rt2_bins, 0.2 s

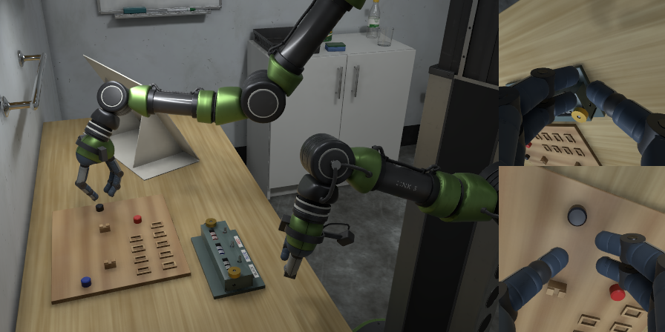R 551 -586 71, -1 0 -100, -100 -5 1, 21, tips 0 -20 145, 12 19 146, -12 18 146. L 420 -60 114, -15 -39 -91, 75 55 -36, 6, tips 0 12 145, 12 -11 146, -12 -11 147. Base. Camera 963 460 710, -57 -67 -47, -77 64 1

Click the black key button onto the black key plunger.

0 131 123 126 129 128 126 211 128 128 128 128 128 128 128 128 128 128 128 128 128 128 128 243 128 128 128 128 128 128 128 128 128 128 128 128
